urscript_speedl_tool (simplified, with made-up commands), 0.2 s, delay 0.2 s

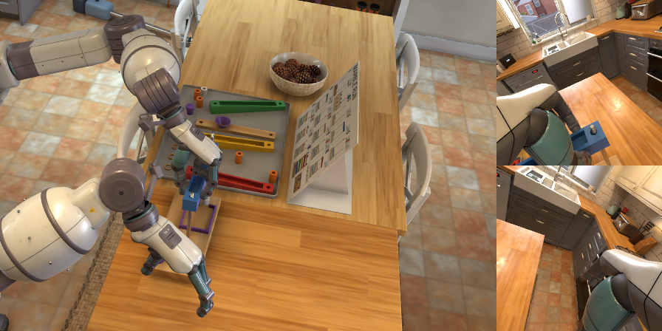R -14 1056 833, 0 100 0, 85 0 -52, 119, tips 21 -14 152, 30 130 154, 6 130 155. L 7 1086 1142, -3 98 -21, -99 1 17, 15, tips 22 -32 152, 23 -80 155, 9 -55 79. Base. Camera 1345, 8 65 75, 99 -12 0

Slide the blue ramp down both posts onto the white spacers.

right: speedl(in_tool([0.000, 0.000, 0.000, 0.00, 0.00, 0.00]), a=5)
right: rq_move(0)
right: set_thumb([0.000, 0.000, 0.000])
right: set_index([0.000, 0.000, 0.000])
right: set_middle([0.000, 0.000, 0.000])
left: speedl(in_tool([-0.005, 0.003, 0.026, 0.00, 0.00, 0.00]), a=5)
left: rq_move(254)
left: set_thumb([0.000, 0.000, 0.000])
left: set_index([0.000, 0.000, 0.000])
left: set_middle([0.000, 0.000, 0.000])
set_base([0.000, 0.000, 0.00])
